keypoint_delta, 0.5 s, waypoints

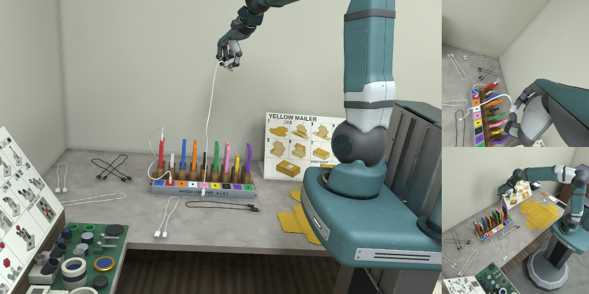R 44 197 1195, 11 99 2, -65 6 76, 4, tips 18 33 107, 18 59 109, 6 45 63. Base. Camera 707, 4 37 93, 100 -10 0

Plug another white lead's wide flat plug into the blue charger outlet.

R499500500498500503504499496t503527481i506475479m500500500 B500500500
